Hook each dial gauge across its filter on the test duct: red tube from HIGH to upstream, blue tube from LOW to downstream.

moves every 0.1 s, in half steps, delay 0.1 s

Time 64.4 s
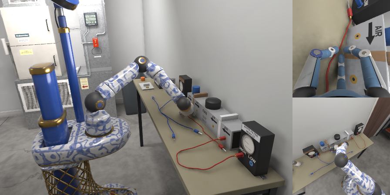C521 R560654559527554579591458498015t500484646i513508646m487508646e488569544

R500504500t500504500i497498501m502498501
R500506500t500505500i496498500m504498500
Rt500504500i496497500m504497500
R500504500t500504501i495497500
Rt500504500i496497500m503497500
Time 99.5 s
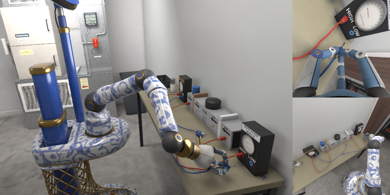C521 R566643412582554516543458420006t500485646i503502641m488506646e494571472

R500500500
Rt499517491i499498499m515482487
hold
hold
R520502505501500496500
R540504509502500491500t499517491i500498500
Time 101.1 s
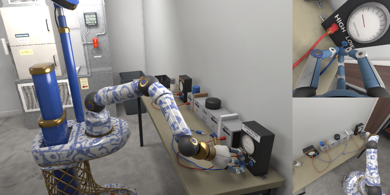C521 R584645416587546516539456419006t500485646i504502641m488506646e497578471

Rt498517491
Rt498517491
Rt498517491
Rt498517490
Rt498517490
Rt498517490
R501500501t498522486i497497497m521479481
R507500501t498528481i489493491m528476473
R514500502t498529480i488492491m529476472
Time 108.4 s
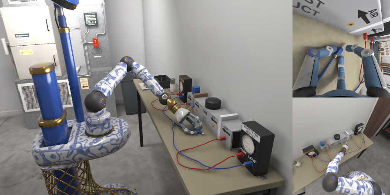C521 R560654497565555447467458415028t500478646i519511647m481511647e465573570

hold
R499502499t500501501i498499500m502499500
Rt500504501i496498500m504497500
hold
Rt500505500i496498500m504497500
Rt500504500i496497500m504498500
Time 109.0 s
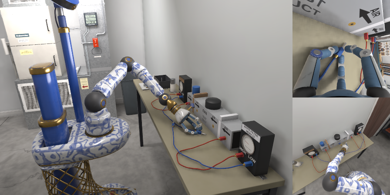C521 R560654497565555448467458415020t500483647i516509647m485509646e465573570

Rt500504498i496497498m504497498
Rt500507496i491495495m510494494
Rt500511494i487493492m515490491
Rt500511494
Rt500512494i492495495m512489492
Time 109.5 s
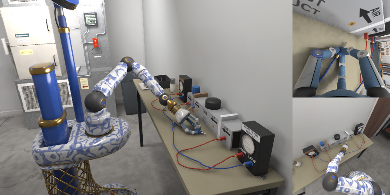C521 R560654497565555448467458415008t500486646i506503642m489509645e465573570

Ri494497497m512488492
Rt500511495i496498498m510488493
hold
R500498500
R499488499
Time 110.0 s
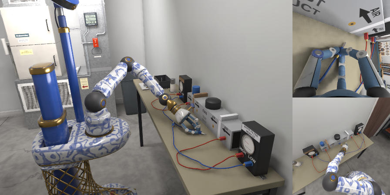C521 R560654497565555448467458415007t500486646i505503642m489509646e465573570

R497474500
R495460509m510487492
R491450519
R484444536
R477446555
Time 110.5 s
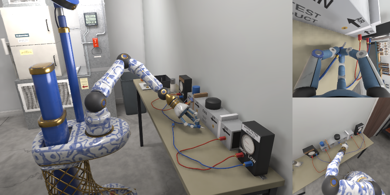C521 R559644500565555448467458415007t500486646i505503642m488508646e460568570

R472460577t500512493i494497496m512485490
R468476592t500514493i492495495m514484489
R467488602499496499500t500516491i491494493m516483487
R467496602499490499500i492495494
R468498592500480500500i493496495
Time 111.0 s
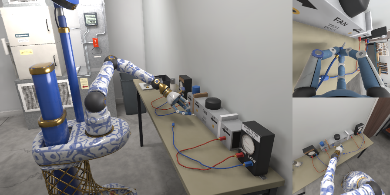C521 R550637527568554450470458414006t500486646i504502641m488508646e434573580

R470500581500468500500t500513493i496497497m513484489
R475504561500460500500t500511495i499499500m510486492
R478508542501456501500t500512494i498499499m511485491
R483514522501454501500t500514493i496498498m513484489
R486518506500454500500t500516492i494496496m515483488e540420437
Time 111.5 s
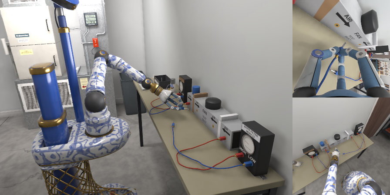C521 R544638542580555474499458409006t500486646i504502641m488507646e426562575

R491520498500454500500t500517491i493496495m516482487e556432435
R494520492501456501500e569444435
R497518489501460501500t499516491i494496496e571458442
R498516487501466501500
R499514489500474503500i495497497
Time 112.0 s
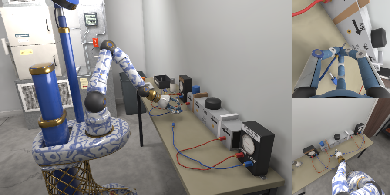C521 R542642542584554507534458416006t500486646i503502641m487507646e440546559

R501510493500484503500
R500504497500492500500t499514493i499499499m513484489
Rt499514493
Rt499514492m513483489
Rt499515492
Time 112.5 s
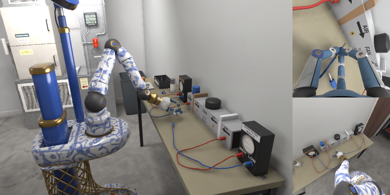C521 R541644542582554516543458420006t500486646i504502641m487507646e448544555

hold
Rt499516491i498498499m514482488
hold
Rt499516491m515482487
Rt499516491i497498498
Rt499516491m515481486
R503500500t499516491
R520502502501500499500
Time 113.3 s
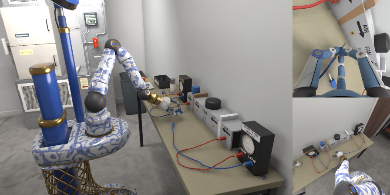C521 R542644541582554516543458420006t500486646i504502641m487507646e448544555

R540502506501500496500t499515492i498498499m514482488
R547502510501500493500
R546502509501500493500t499516491i497498498m516481486e525530520
R540502506501500496500t499517490
R534500507501500496500t499517491
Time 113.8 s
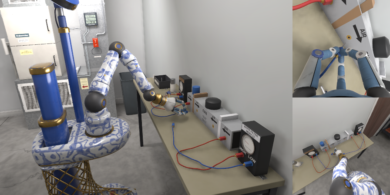C521 R551645543584551516541457420006t500486646i504502641m487507646e454549558

R527498506t499516491i498498499
R522500506
R519500503t499516491
R514500502t499516491
R507498501t499516491
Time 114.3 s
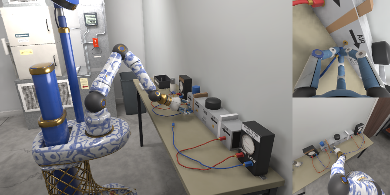C521 R559645544585549517541457419006t500486646i504502641m487507646e458552558

Rt499516491
Rt499516491
R500500500t499516491
Rt499517491
Rt498517491i499498499
Rt498517491
Rt498517491
Rt498522486i495496496m521479481
R507500501t498528481i487492490m528476473
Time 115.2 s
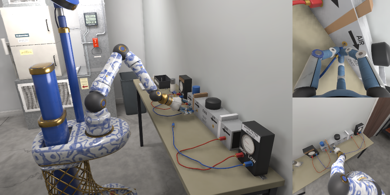C521 R560645545585549517541457420006t500486646i504502642m488507646e458552558

R514498502t498529480m529475471
R519500503t498528481i487491490
R521500503t498524485i490493493m526476475
R526502504t498526483i487492490m527475473e512512505
R526500504t498526483m529475472
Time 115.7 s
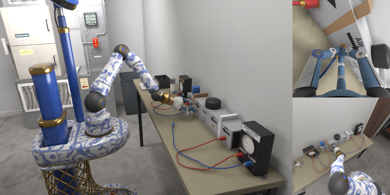C521 R563645545585549517541457419005t500487645i503502641m488507645e460553558

R530502505t498526483i488492492m528475473
R532502507i480489483m531483475
R523502504
Rt500520489i485491488m525486483
R511500502t500507497i495497497m509494496
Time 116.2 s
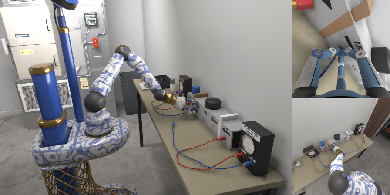C521 R566645546585550517541457420005t500487645i503501640m488507645e462554558

R504500501t500499500i501500500m500499500
R503500500t500499500i502501500m499500500
R501500501t500498499m499500499
R497500500t500498500i503502501m498500500
R493498499t500496500i507504502m496502500
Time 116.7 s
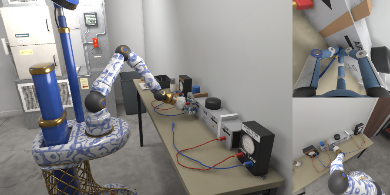C521 R566645546585549517541457419010t500484646i504502640m485508646e461554558

R484496497t500495501i510506504m495502501
R477496496i511506505m495503501
R473500492i509505504m498501501
R474502493
R483502495i503502501e490500505
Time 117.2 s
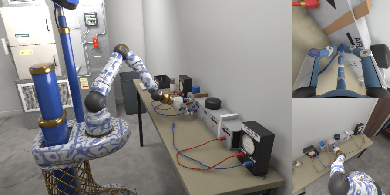C521 R561644545585549517541457419025t500479646i515509645m480511647e459552558

Re495502506
R500500500i501501501
hold
hold
R486488495500498500500
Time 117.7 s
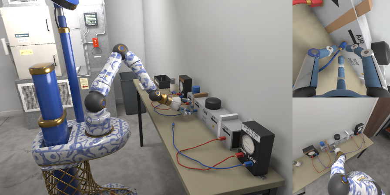C521 R559645544585549517541457420028t500478646i519511647m481511647e458552558

R470476489500494500500
R461472478499476501500
R459474471500458503500e520454427
R458480463500450503500
R458486460500448503500
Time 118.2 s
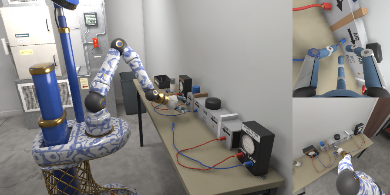C521 R550638540580550534557457430028t500478646i519511647m481511647e457543548

R462490455499446504500
R463494451499446504500e558508447
R465500450497446503500
R466506451497446503500
R466512451500446503500
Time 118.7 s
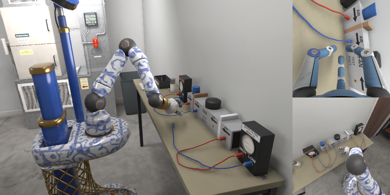C521 R539637528554552566584457467028t500478646i519511647m481511647e471543532

R468516452500446503500e570548458
R470520452497446503500e566552462
R471524455497450503500
R472528459499460501500e543536455
R475530465499472501500e527522455
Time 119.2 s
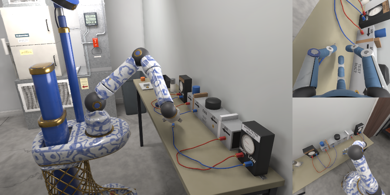C521 R529642516516554583590458509028t500478646i519511647m481511647e488554521

R480524471
R485518481500496500500
R491510492
hold
R500500500
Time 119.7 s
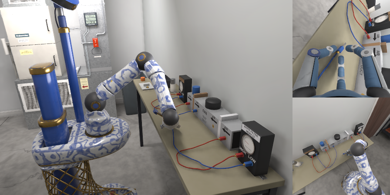C521 R525647511509554584589458518028t500478646i519511647m481511647e493558513

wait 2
R509504514500504500500
R518508524500508500500
R520512529499510499500
R517514526499510499500
R511518518
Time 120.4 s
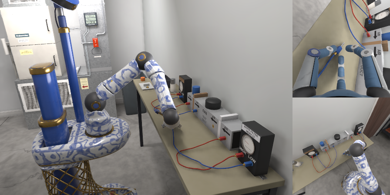C521 R528649515513554583590458514028t500478646i519511647m481511647e493558516

R505520510
R502518504500502500500
R500512503
R500506500
R500504500
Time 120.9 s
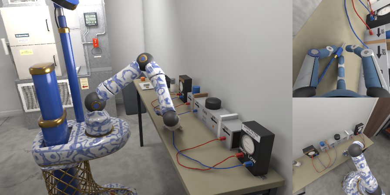C521 R530653518516554582590458511027t500479646i519511647m481511647e494560517

Rt500501501i497498500m502498500
Rt500503501i495497500m504497500
Rt500503501
Rt500504501i495497500m504497500
Rt500502499i496498498m503498498
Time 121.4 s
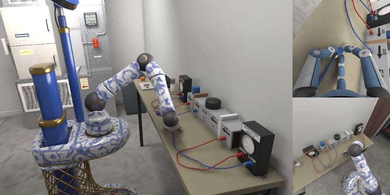C521 R530654518516555582590458511018t500483646i515508647m485509647e494561517

Rt500508496i488493494m511493494
Rt500514492i483490488m518489488
Rt500508496i491495495m510493495
Rt500506497i498499499m507493496
Rt500508497i497498499m509491495
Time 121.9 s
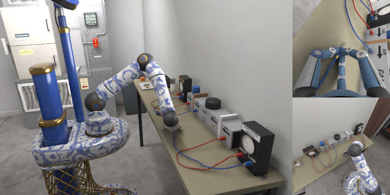C521 R530654518516555582590458511007t500486645i505503642m488509645e494561517

Rt500510495i495497497m512489492
Rm511489492
hold
R500498500
R500488500
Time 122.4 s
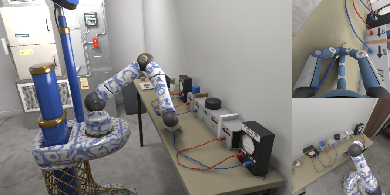C521 R530654518516555582590458511007t500486645i505503642m489509645e494561517

R501474499500502500500
R503462494500512500500m510488492
R505454491500522500500
R508452485500534500500e461456508
R514454478500544500500
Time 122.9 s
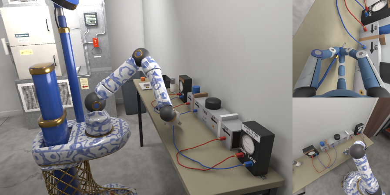C521 R531645516525555580591458500007t500486645i505503642m488508645e489554517

R520462472500548500500
R522472466500548500500m510487492
R526484462500548500500
R528492460501548499500e478484510
R529500459500548500500t500511495m511487492e484492515
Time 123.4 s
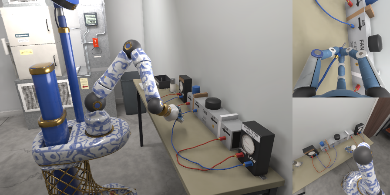C521 R538637507557555561582458460007t500486646i505503642m488508645e478543518

R530506460500548500500t500513493i493496495m513486490
R532512461499548499500t500514492i492495494m515485488
R531518463499548499500t500515492i491495494m516484488
R526522465500546500500i492495495e502510531
R524522468500542500500e507516534
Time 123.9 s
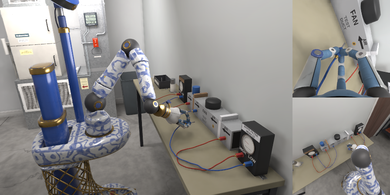C521 R547640495578554530556459429006t500486645i503502641m488507645e475543522

R521520473497528500500
R516516479497512500500
R511508488t500513493i496498498m513485490
Rt500511495i499500500m510487492
R500500500
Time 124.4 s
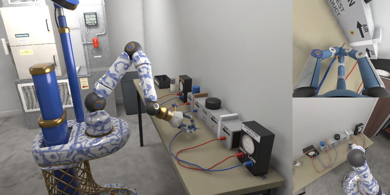C521 R552644489582555516544458420006t500486645i503502641m487507646e478546526

hold
Rt499512494i500499500
hold
hold
R520502505501500496500
R540504509501502493500
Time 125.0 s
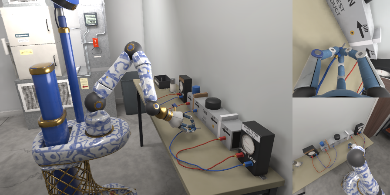C521 R551644489582555516544458420007t500485646i504502642m487507646e479547526

R549506512502502491500
R547504510502500491500t499513493i499499499m511485491e525528511
R541502508501500493500t499515492i497498498m513484489
R536500508500500494500t499513493i499499500m511485491
R529498507t499512493i501500500m511486491
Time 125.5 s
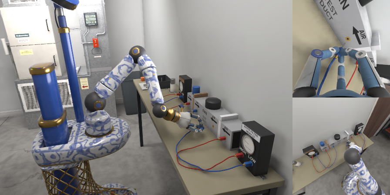C521 R563645492586549516540457419006t500486646i504502642m487507646e484553529

R523500504t499512493
R519500503t499512493
R514500502
R508498500
hold
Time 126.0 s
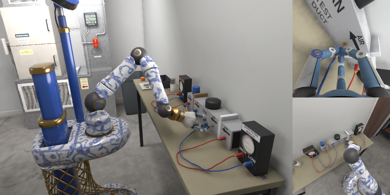C521 R570645493586548516540456419007t500486645i504502642m487507645e486555529

hold
hold
hold
R506500503t499517491i494496497m517482486
R513500504t499519489i492495494m520481483
R519498503t499520489
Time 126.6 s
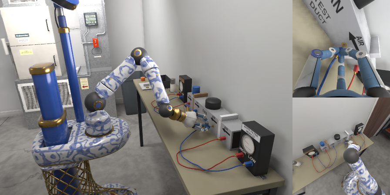C521 R571645493586548516539456419006t500486645i504502641m487507645e486555529

R523498504t499521488i491494494m522480482e506510505
R527502506t499523486i488493492m525479479
R526502507t499526483i486492490m527478475
R529502507t499527482i485491489m529478473
R532504507t500525484i480489482m531483475
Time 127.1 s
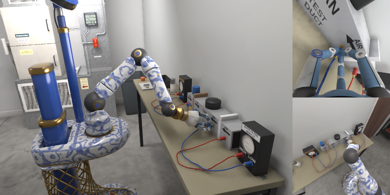C521 R575645494586548516540456419005t500486645i503501641m487506645e487556529

R523502504
Rt500519489i484491487m524487483
R511502502t500507497i495497497m509495496
R506502503t500499500i501500500m499500500
R501500501t500499500i501501500
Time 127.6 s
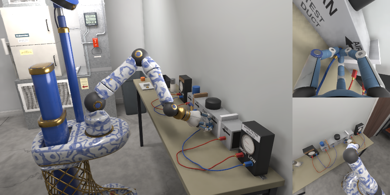C521 R576645494586548516540456419006t500485645i503501640m487507645e487556529

R501500501t500499500i502501501m499500500
R497500500t500498500i503502501m499500500
R493500499t500497500i504502501m497501500
R484498497
R477496496t500499500e495496503
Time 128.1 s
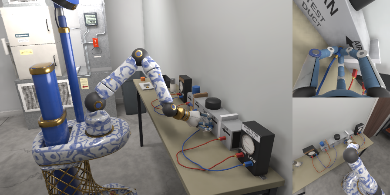C521 R575645494586548516540456419013t500482645i506503641m484508645e487556529

R471498496i506504502m499501500
R471502493t500499501i508505504m499502501
R481502494t500498501i509506504m499502501
Ri507505504
Rt500498500i505503502
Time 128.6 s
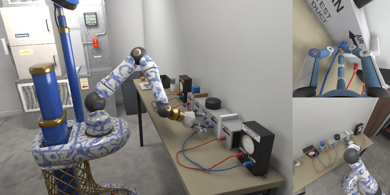C521 R569645492586548516539456419023t500480646i515508645m482510646e485554529

Rm499501500
Rt500499500
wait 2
R489482501
R476464506500500503500
R467448522499502507500
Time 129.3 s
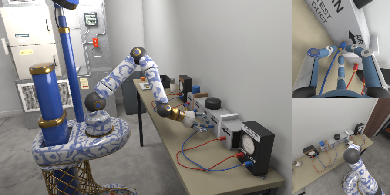C521 R568643493586548516539456419027t500478646i518510646m481511646e484553529

R466440544498506511500t500497500i504502500m497502500e407428511
R467442570498508517500t500491500i508505500m492504500e386426510
R473448594497508521500t500486500i513508500m488507500e382434496
R479454605497508521500t500483500i515509500m485509500e396446482
R485462607498508520500t500483500i516509500m484509500e422460470
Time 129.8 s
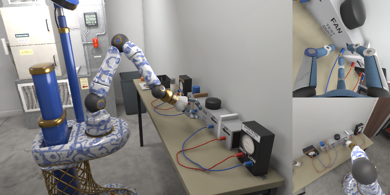C521 R559629507580558511541459418042t500470646i525514646m475514646e459535529

R488472588498506517500t500488500e454474464
R492478566498506514500
R494480554498504511500
R495478557499504510500
R490472577499506513500
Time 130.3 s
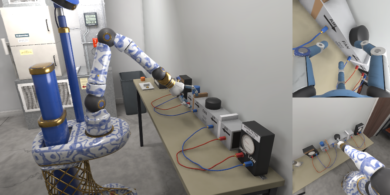C521 R556621531571570505541464416077t500453646i540523646m460523646e447527517

R484468604500506518500
R482466616501506523500
R488466615500508524500
R505466612500508521500
R526468609500508521500
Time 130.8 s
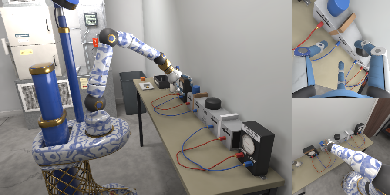C521 R552612556558581500541471414078t500453646i540523646m460523646e450529520

R557476589500508521500
R582484568501506520500
R584490541502506515500
R573496520502504510500
R557498508
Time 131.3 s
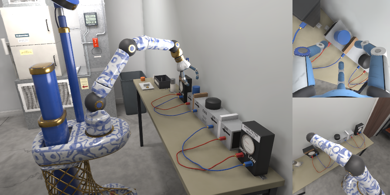C521 R567607578541591497540479411078t500453646i540523646m460523646e473545535

R543498506500502500500
R523498504
hold
hold
hold
